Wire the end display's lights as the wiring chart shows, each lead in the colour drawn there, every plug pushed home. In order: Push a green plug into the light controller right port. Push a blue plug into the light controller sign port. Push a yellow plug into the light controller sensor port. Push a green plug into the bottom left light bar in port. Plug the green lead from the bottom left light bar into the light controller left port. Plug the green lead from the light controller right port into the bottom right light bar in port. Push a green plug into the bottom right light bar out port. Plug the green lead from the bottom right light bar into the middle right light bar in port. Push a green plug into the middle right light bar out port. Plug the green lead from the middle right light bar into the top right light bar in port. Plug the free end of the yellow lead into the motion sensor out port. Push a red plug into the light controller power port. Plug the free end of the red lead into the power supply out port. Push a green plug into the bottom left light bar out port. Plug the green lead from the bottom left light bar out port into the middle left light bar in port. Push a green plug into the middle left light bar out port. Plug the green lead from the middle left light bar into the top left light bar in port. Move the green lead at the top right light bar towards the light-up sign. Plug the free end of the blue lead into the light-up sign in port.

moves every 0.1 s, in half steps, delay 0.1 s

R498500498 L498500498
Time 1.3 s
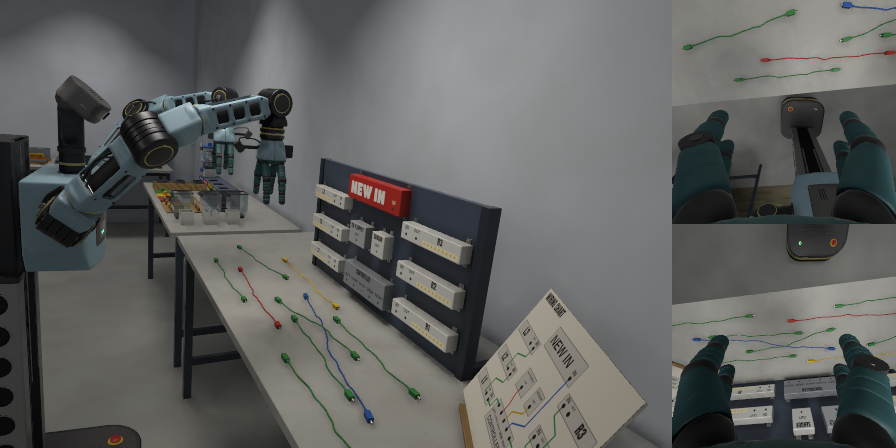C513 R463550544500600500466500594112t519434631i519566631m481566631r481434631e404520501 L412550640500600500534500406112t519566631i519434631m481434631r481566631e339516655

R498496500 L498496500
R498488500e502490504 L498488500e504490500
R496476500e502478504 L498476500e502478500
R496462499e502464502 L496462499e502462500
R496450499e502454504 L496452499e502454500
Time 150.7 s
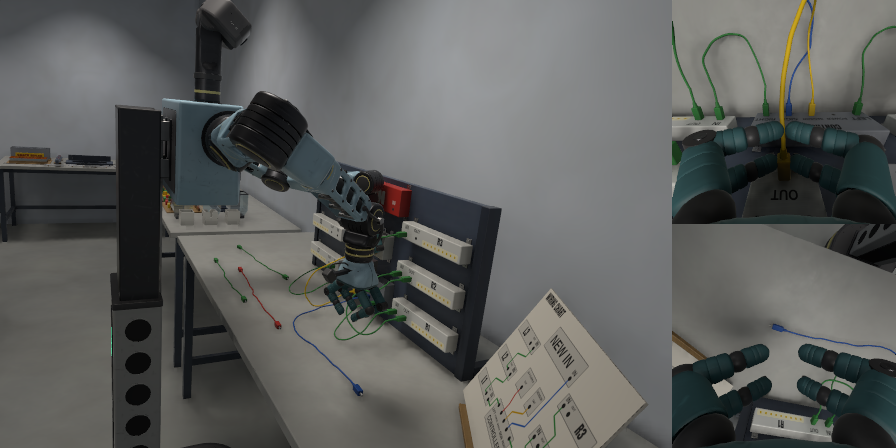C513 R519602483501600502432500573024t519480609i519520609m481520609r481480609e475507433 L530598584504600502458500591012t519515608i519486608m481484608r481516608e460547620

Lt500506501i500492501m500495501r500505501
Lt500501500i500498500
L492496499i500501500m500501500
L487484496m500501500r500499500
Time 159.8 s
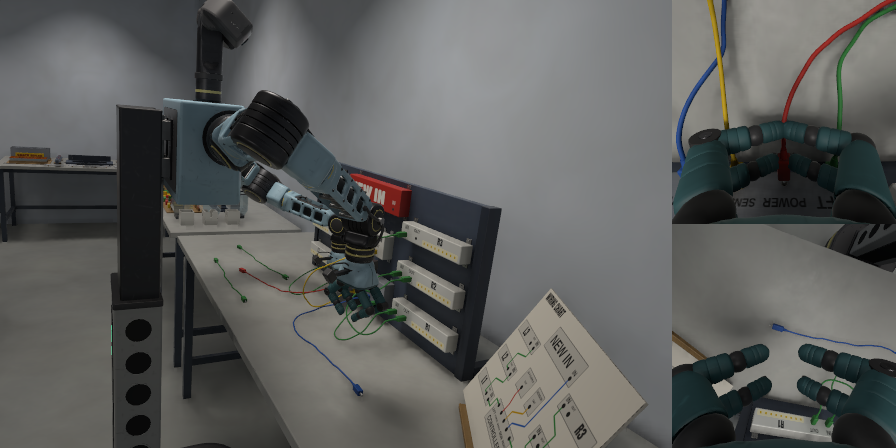C513 R519602483501600502432500573024t519480609i519520609m481520609r481480609e475506433 L515634607504600502458500591000t519504607i519495607m481489608r481511608e444560635

L511500509
L513500508
L515500508
L517500510m500521479
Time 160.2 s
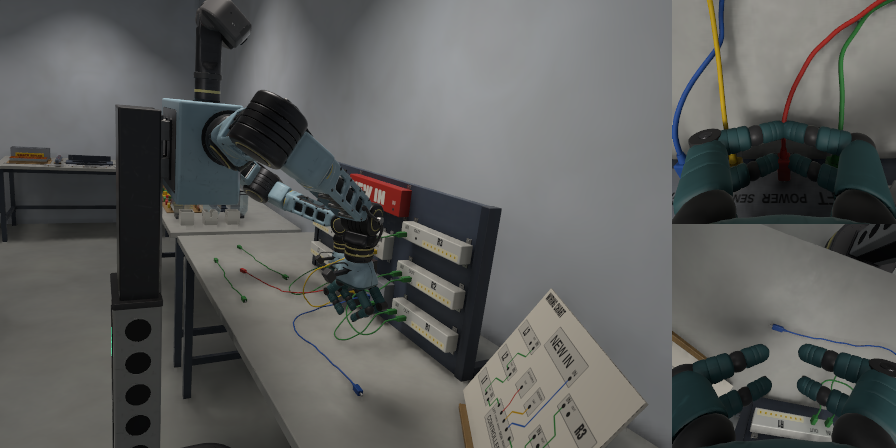C513 R518602483502600502432500573024t519480609i519520609m481520609r481480609e475506433 L516634608504600502458500591000t519504607i519495607m481489608r481511608e445560633

L518500512
L515500510
L509498507
L504498503
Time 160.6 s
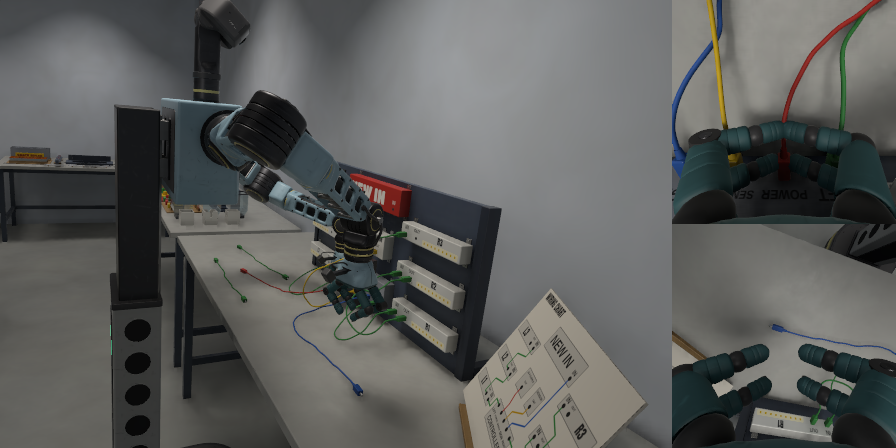C513 R518602483502600502432500573024t519480609i519520609m481520609r481480609e475507433 L517634608505600502458500591000t519504607i519495607m481489608r481511608e446559633

L500498502
hold
L500498502
hold
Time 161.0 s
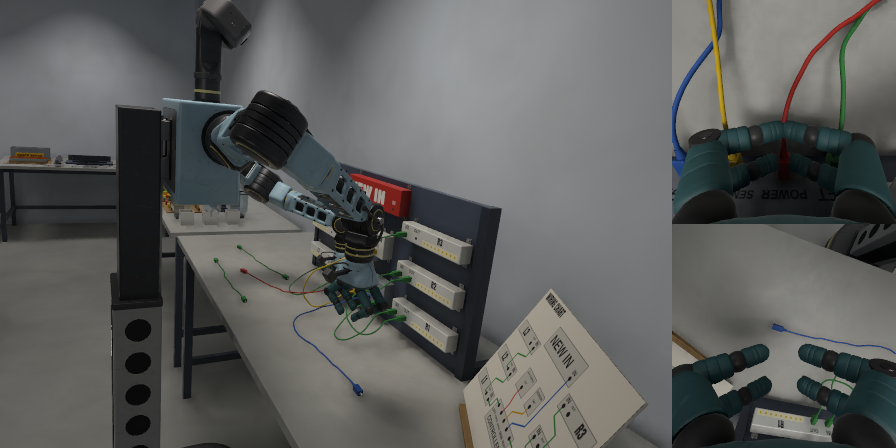C513 R519602483501600502432500573024t519480609i519520609m481520609r481480609e475507433 L517634608505600502458500591000t519504607i519495607m481489608r481511608e445560633

hold
Li500519480
Lt500493492i500513487m500516486r500484486
Lt500505499i500498497m500503496r500497496
Lt500514501i500487501m500492501r500508501
L500500502t500516502i500484502m500490501r500509501
Lt500514503i500484503m500490502r500509502
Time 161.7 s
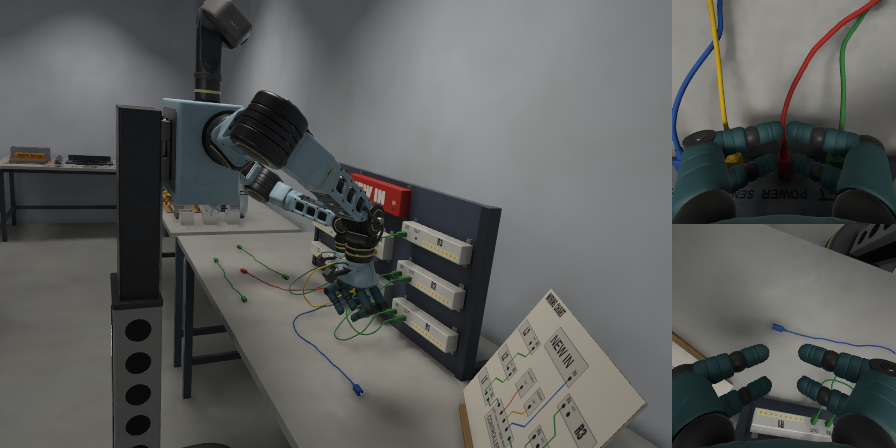C513 R519602483501600502432500573024t519480609i519520609m481520609r481480609e475507433 L518634608505600502458500591012t519515608i519486608m481484608r481516608e446559633

Lt500505501i500492502m500495501
Li500498500r500502500
L494496501i500501500
L488482499m500501500r500499500
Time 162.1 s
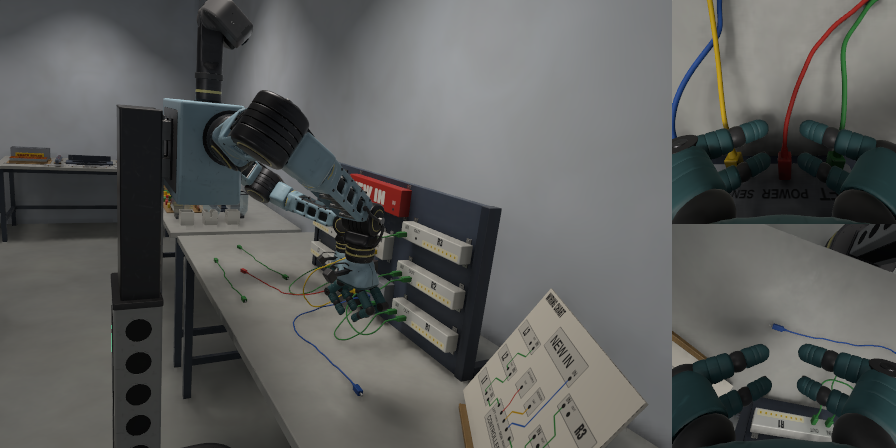C513 R519602483501600502432500573024t519480609i519520609m481520609r481480609e475506433 L518634608504600502458500591025t519521609i519479609m481479609r481521609e445559633

L478468499500498500500r500499500
L450454504500486500500
L423450513500470500500
L401466528500454502500e426504570
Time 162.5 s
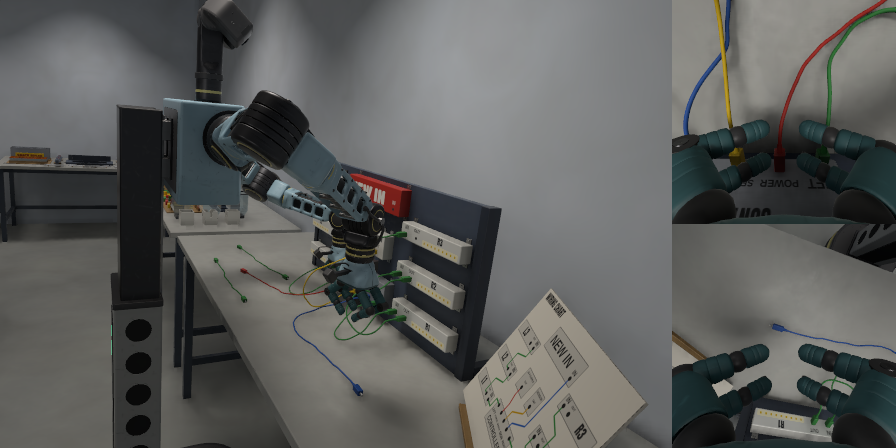C513 R519602483501600502432500573024t519480609i519520609m481520609r481480609e475506433 L511628609505600502452500588024t519521609i519480609m481480609r481520609e440560640

L392486541500444502500
L393506549498438502500
L400514553498434502500
L404516554498432502500
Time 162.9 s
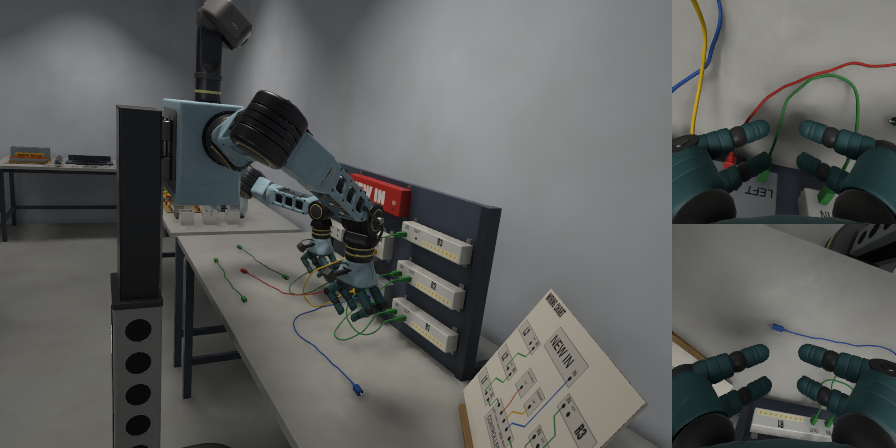C513 R519602483501600502432500573024t519480609i519520609m481520609r481480609e475507433 L494627616503600503425500566024t519521609i519480609m481480609r481520609e425561650

L408514554500430502500
L410510553500430502500
L412506551500430502500
L412504553500430502500
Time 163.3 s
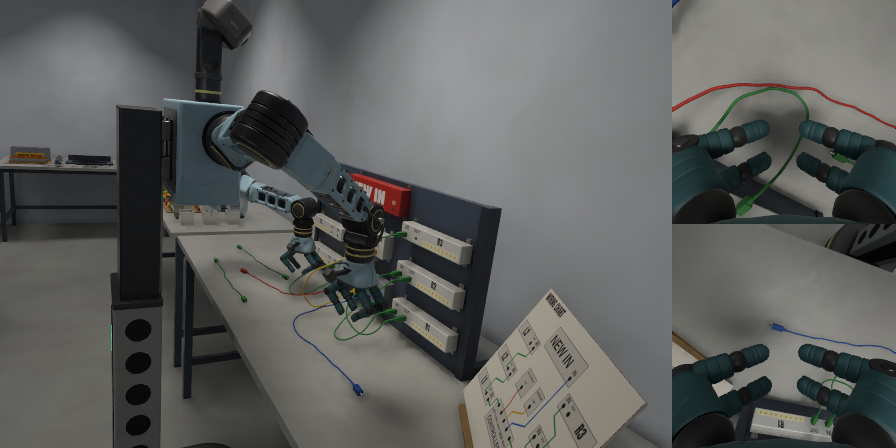C513 R519602483501600502432500573024t519480609i519520609m481520609r481480609e475507433 L479629625501600504405500531024t519521609i519480609m481480609r481520609e411560656

L414502553498430500500
L414500557498430500500
L414500557500430500500
L411500561500430502500
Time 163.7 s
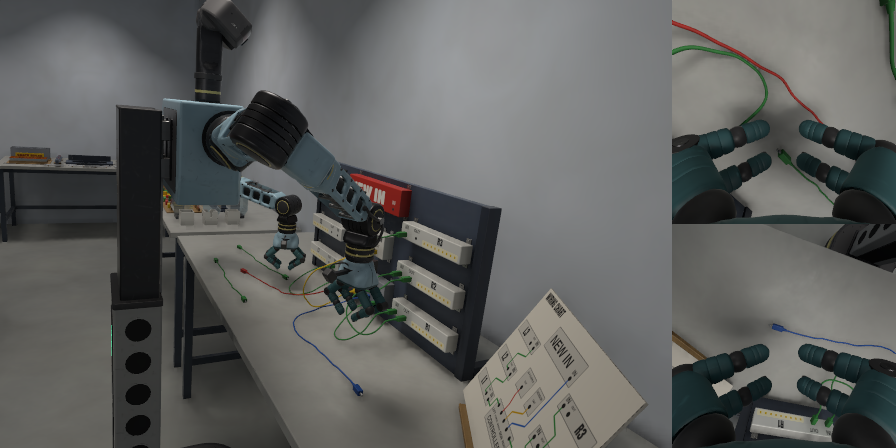C513 R519602483501600502432500573024t519480609i519520609m481520609r481480609e475507433 L465629635500600503400500491024t519521609i519480609m481480609r481520609e396555661

L409500564500432502500
L405502566500434500500
L404504568500436500500
L400510571500440500500
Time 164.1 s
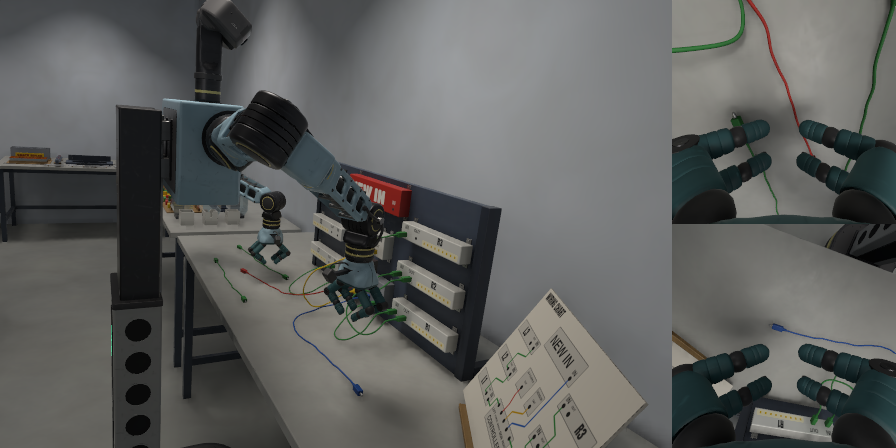C513 R519602483501600502432500573024t519480609i519520609m481520609r481480609e475507433 L450629646498600503412500453024t519521609i519480609m481480609r481520609e383544665

L404518570500446500500
L422526556500462500500
L446530537500478500500
L472522518
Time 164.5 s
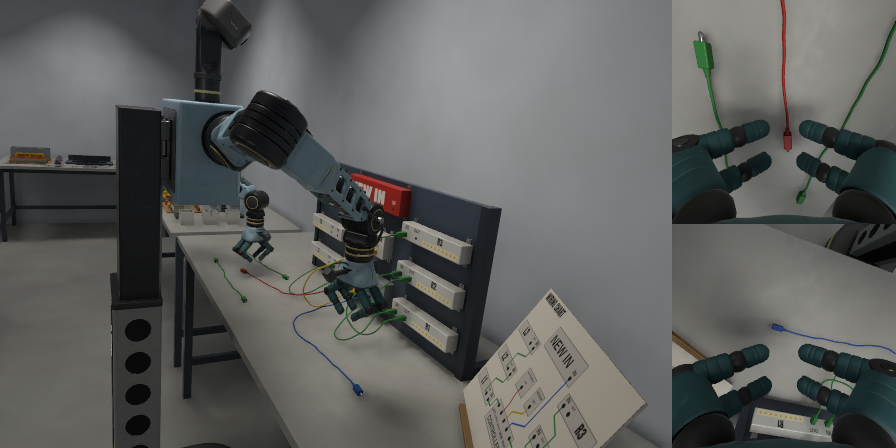C513 R518602484501600502432500573024t519480609i519520609m481520609r481480609e475507433 L436633656498600502426500432024t519521609i519480609m481480609r481520609e377532666

L487512508
hold
L498500500
hold
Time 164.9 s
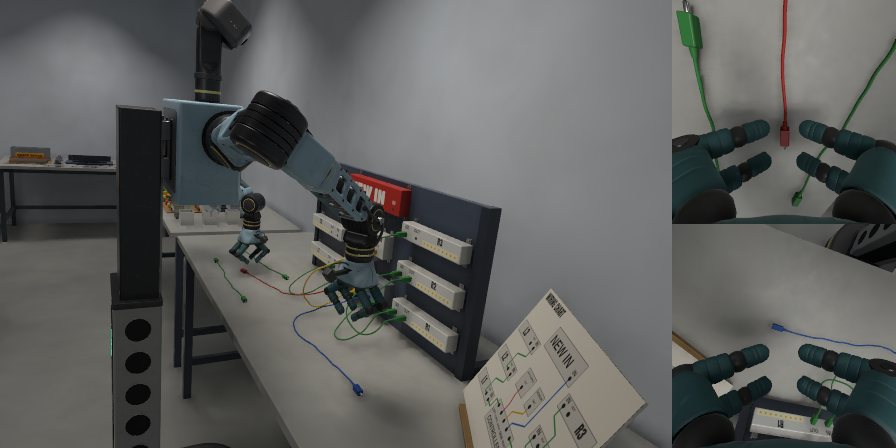C513 R519602484501600502432500573024t519480609i519520609m481520609r481480609e475507433 L435635657498600502427500431024t519521609i519480609m481480609r481520609e377532666

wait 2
L500516498
L498532496
L498546496
L498550498498498498500
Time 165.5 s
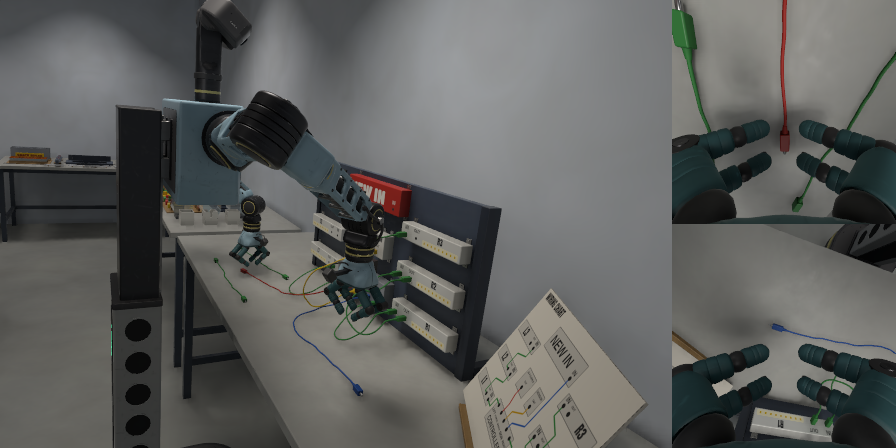C513 R519602483501600502432500573024t519480609i519520609m481520609r481480609e475507433 L435639656498600502427500432024t519521609i519480609m481480609r481520609e377536665

L500546498
L498538498
L498528498
L498518498
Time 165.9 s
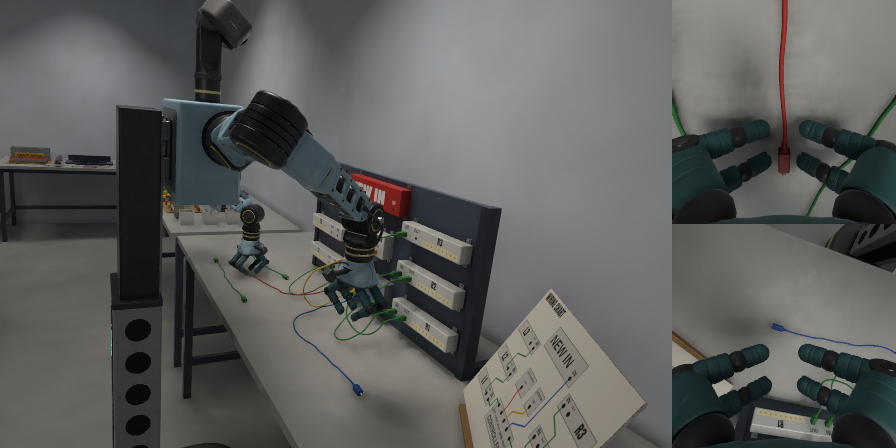C513 R519602484501600502432500573024t519480609i519520609m481520609r481480609e475507433 L435646656498600501428499431024t519521609i519480609m481480609r481520609e378541664

L498510498
hold
hold
L498502500t500495500i500505500m500505500r500495500
hold
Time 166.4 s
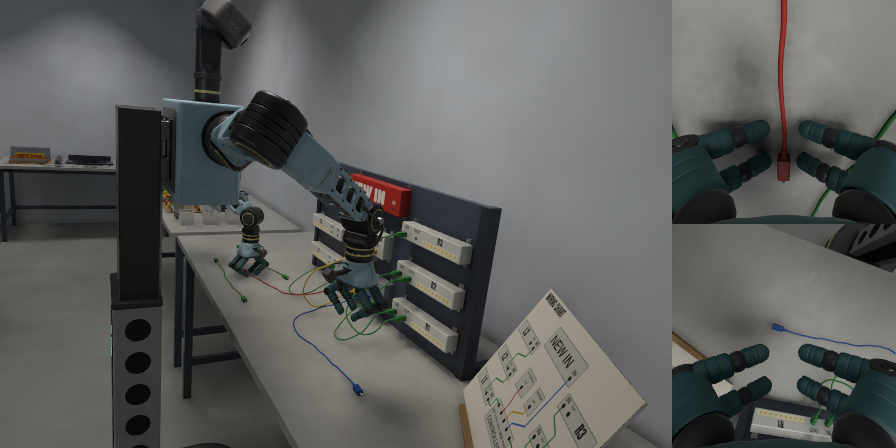C513 R519602483501600502432500573024t519480609i519520609m481520609r481480609e475507433 L435647656499600501428500431023t519520609i519481609m481481609r481520609e378542664

Lm500505500r500495500
L498502500t500496501i500504501m500505500r500495500
Lt500496501i500504501m500505500r500495500
Lt500496501i500504501m500505500r500495500
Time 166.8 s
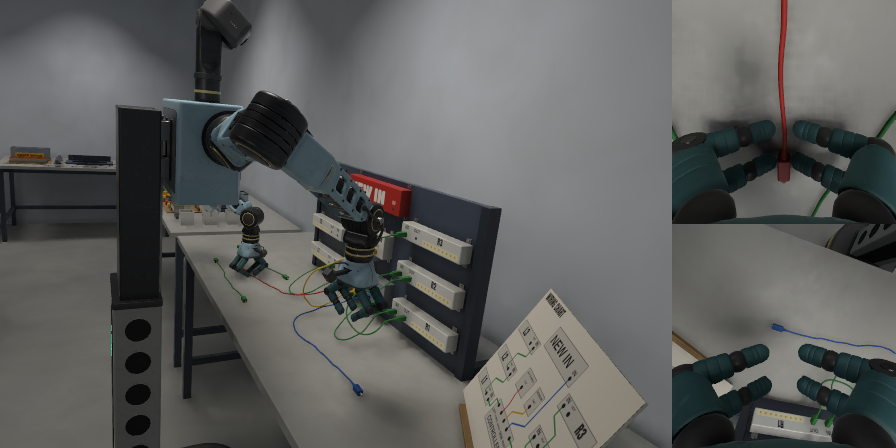C513 R519602483501600502432500573024t519480609i519520609m481520609r481480609e475507433 L435647656499600501428500431011t519513609i519486609m481487609r481514609e379542664

Lt500495501i500504501m500499500r500501500
Lt500495501i500505501m500499500r500501500
Lt500495500i500505500
Lt500495500i500505500
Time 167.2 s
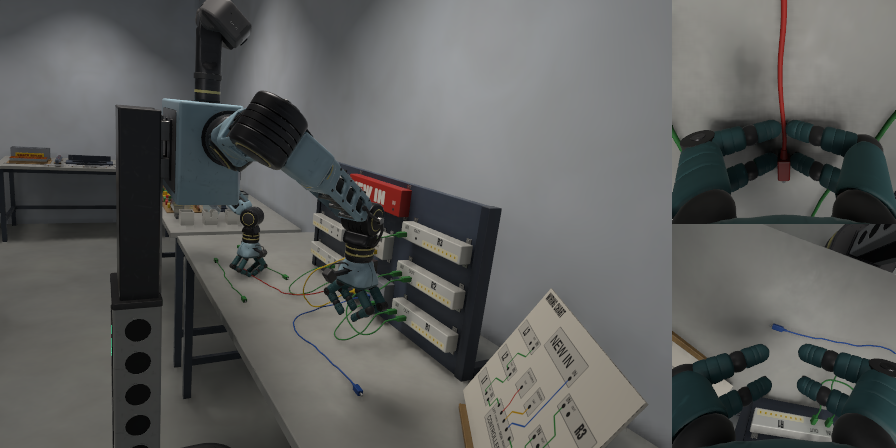C513 R519602483501600502432500573024t519480609i519520609m481520609r481480609e475507433 L435647656499600501428500431001t519508609i519491609m481486609r481514609e379542664

Lt500495500i500505500
Lt500495500i500505500
Lt500497497i500506496m500506496r500494496
Lt500491491i500515487m500516488r500484488
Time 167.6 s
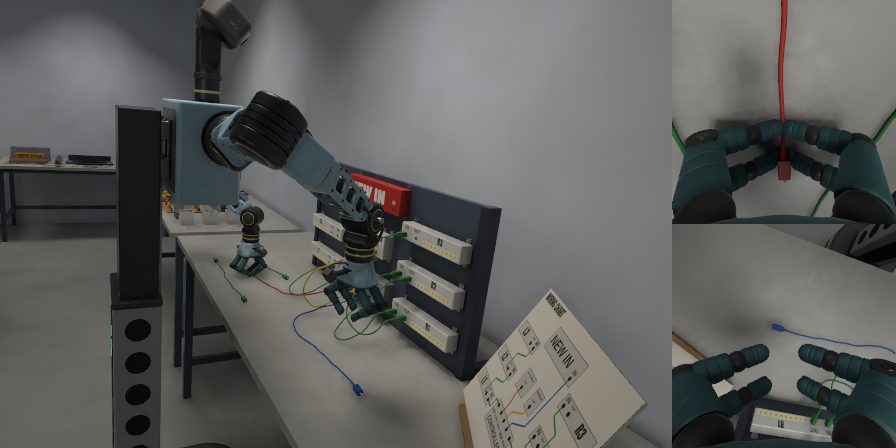C513 R518602483501600502432500573024t519480609i519520609m481520609r481480609e475507433 L435647656499600501428500431000t519506610i519492610m481486609r481514609e378542664

Lt500486485i500521477m500522479r500478479
Lt500485485i500522476m500522478r500478478
L498498500i500521478r500479479
L500484498t500486487i500520480
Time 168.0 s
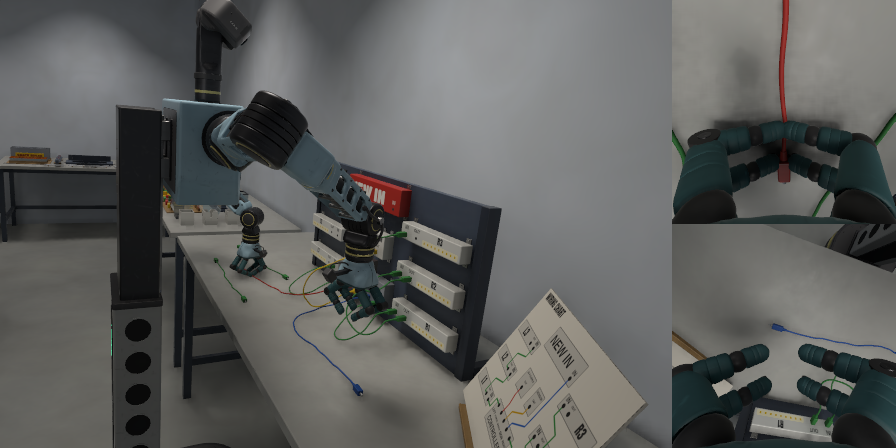C513 R519602484501600502432500573024t519480609i519520609m481520609r481480609e475507433 L435647656498600501428500431000t519505608i519495607m481489608r481511607e379542664

L503466496502502500500m500521480
L514438486502512500500
L529416474500526500500
L547406458500542502500
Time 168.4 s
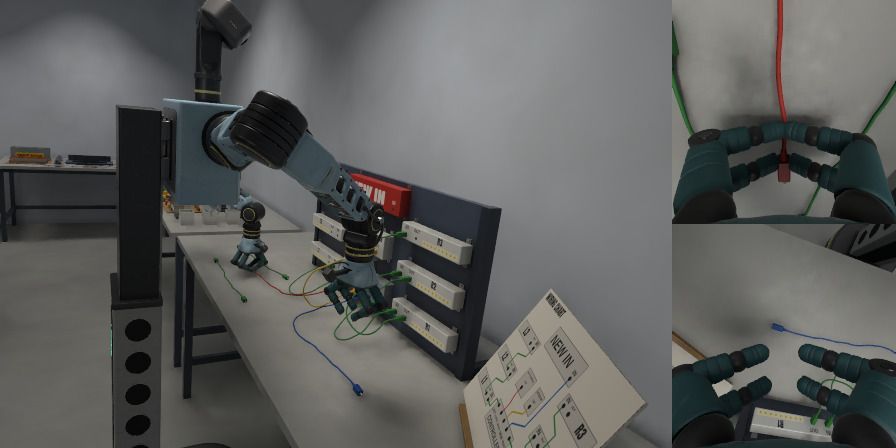C513 R519602484501600502432500573024t519480609i519520609m481520609r481480609e475507433 L437639654499600502424500435000t519505608i519495607m481489608r481511608e378538665

L563410442500554502500
L576424432500560500500e536528502
L582436429500566500500
L584444429500568500500
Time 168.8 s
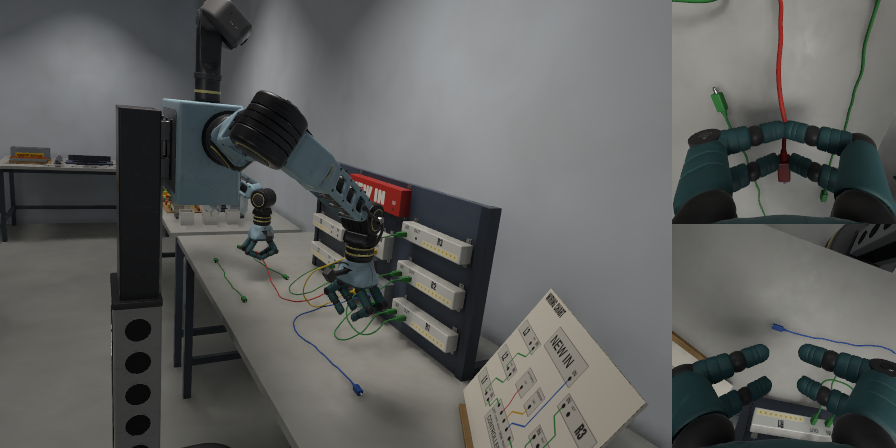C513 R519602483501600502432500573024t519480609i519520609m481520609r481480609e475507433 L449625644499600503407500463000t519505608i519495607m481489608r481511608e383540666

L582450429500570500500
L578454432500570500500
L577456436502570500500
L575456438502570500500
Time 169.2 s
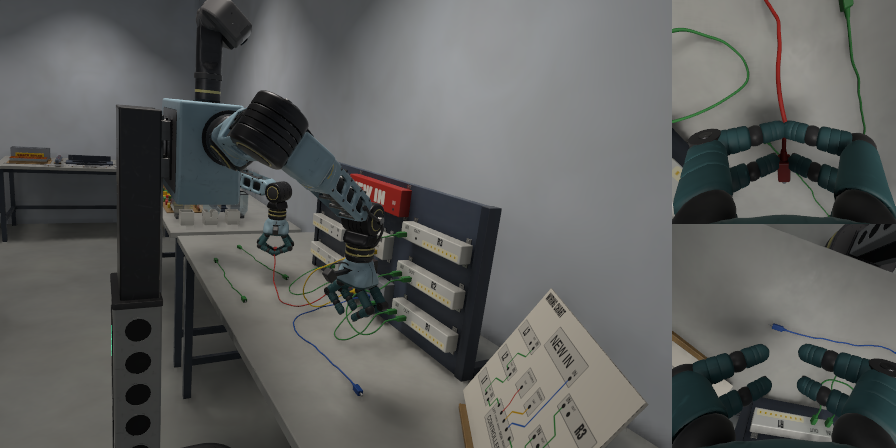C513 R519602483501600502432500573024t519480609i519520609m481520609r481480609e475507433 L462618633500600503400500503000t519505608i519495607m481489608r481511608e394550663

L577456440502570498500
L577456440500570498500
L577456440500570498500
L579454440500570500500
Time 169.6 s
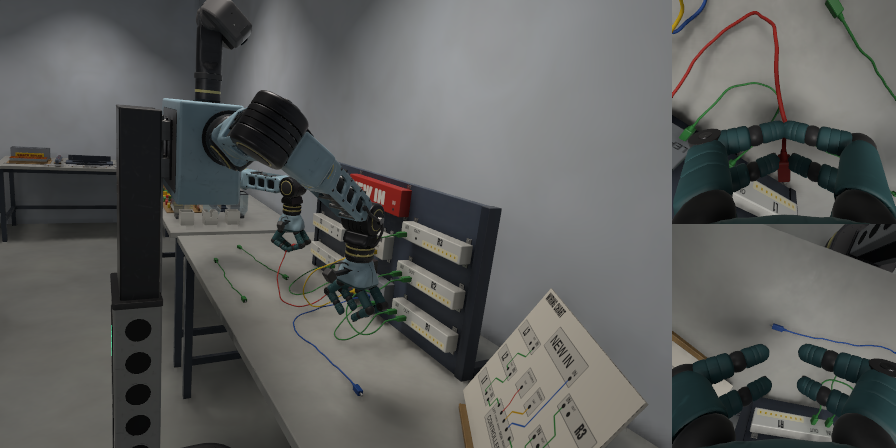C513 R519602483501600502432500573024t519480609i519520609m481520609r481480609e475507433 L476610623502600504410500543000t519505608i519495607m481489608r481511608e409555660

L581454440500568498500
L587454439500568498500
L594456442500566498500
L603460451502560498500m500521479
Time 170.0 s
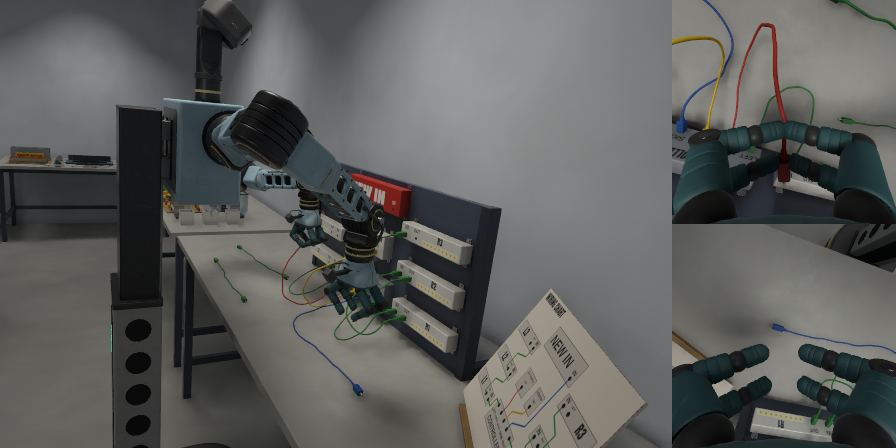C513 R519602483501600502432500573024t519480609i519520609m481520609r481480609e475506433 L490603612503600503434500575000t519505608i519495607m481489608r481511608e426556654

L606464463500554498500
L593476483500538498500
L572486497500522498500
L541494505
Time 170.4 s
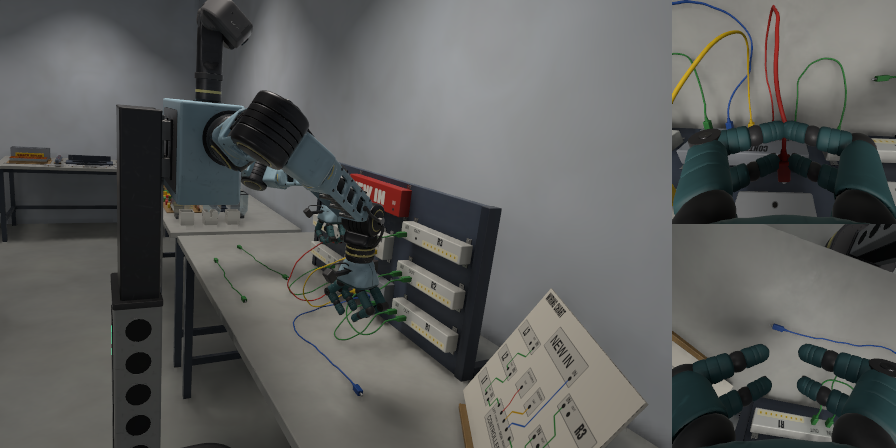C513 R519602483501600502432500573024t519480609i519520609m481520609r481480609e475506433 L507598608503600502455500589000t519505608i519495607m481489608r481511608e440552647

L517498506
hold
L498500502500500498500
hold
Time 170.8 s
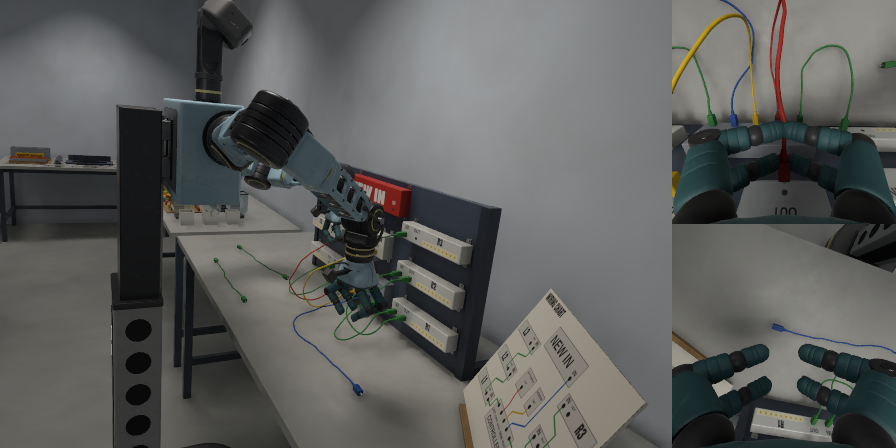C513 R519602483501600502432500573024t519480609i519520609m481520609r481480609e475506433 L509598608504600502456500590000t519505608i519495607m481489608r481511608e442552646

hold
L503498506500504500500
L509496511498506502500
L514496512
L514498512
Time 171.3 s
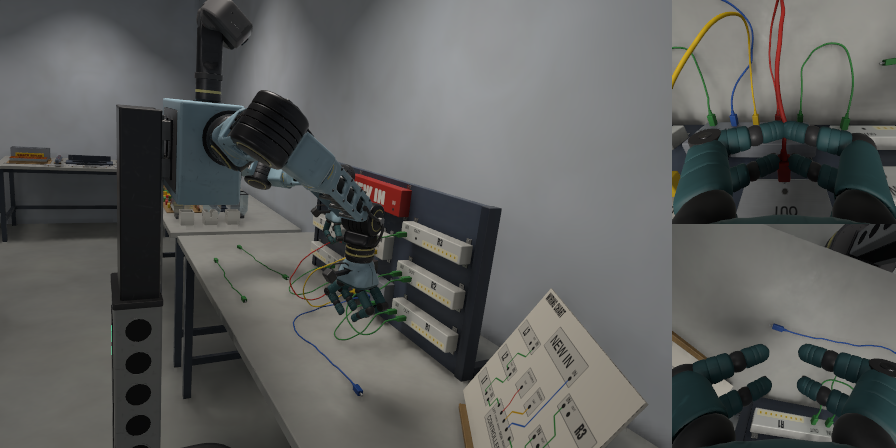C513 R519602483501600502432500573024t519480609i519520609m481520609r481480609e475506433 L511598609504600501458500591000t519505608i519495607m481489608r481511608e442551646

L511498509
L511498509
L511498507
L511500509
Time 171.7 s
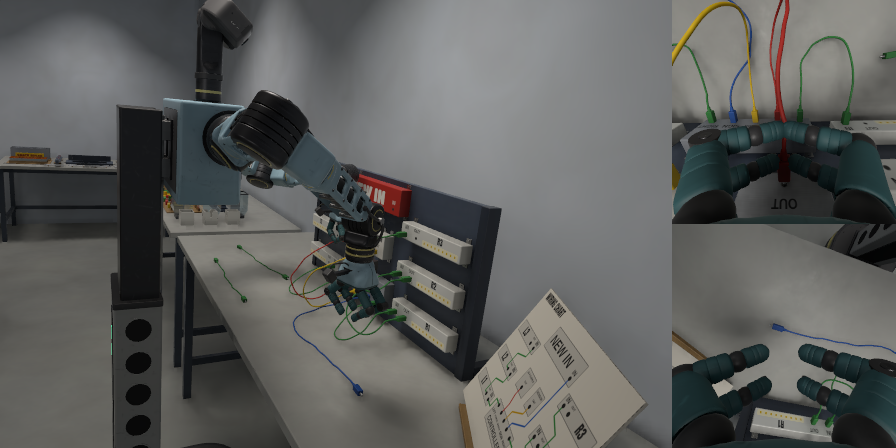C513 R519602483501600502432500573024t519480609i519520609m481520609r481480609e475506433 L513598611503600501458500591000t519505608i519495607m481489608r481511607e444550645

L513500508
L515500510
L517500510
L518500512
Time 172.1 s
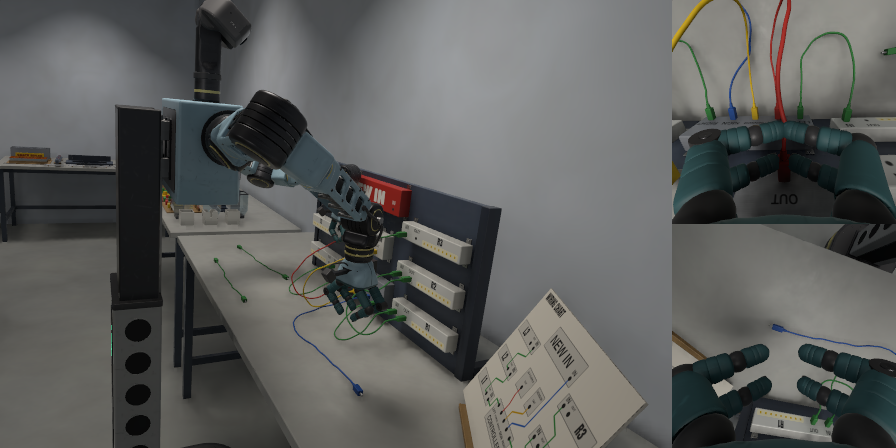C513 R518602483502600502432500573024t519480609i519520609m481520609r481480609e475507433 L515598611503600501458500591000t519505608i519495607m481489608r481511608e445550644

hold
hold
L505500505
L500500502
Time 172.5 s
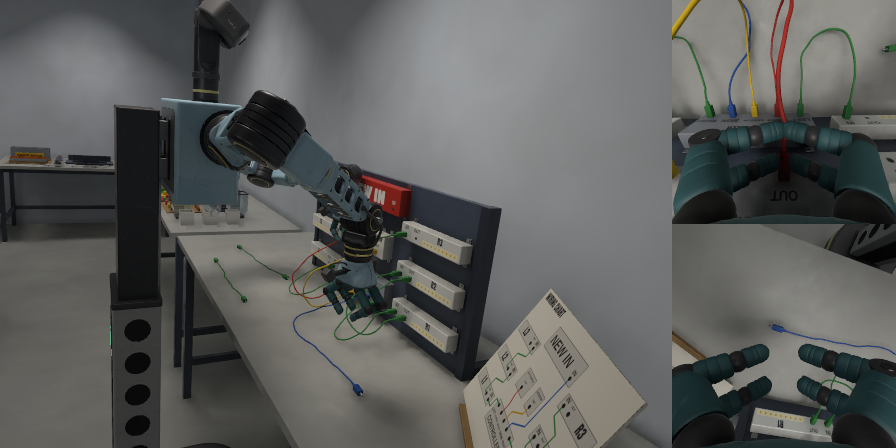C513 R518602483502600502432500573024t519480609i519520609m481520609r481480609e475507433 L515598612504600501458500591000t519505608i519495607m481489608r481511608e445550644

L498500502
hold
hold
hold
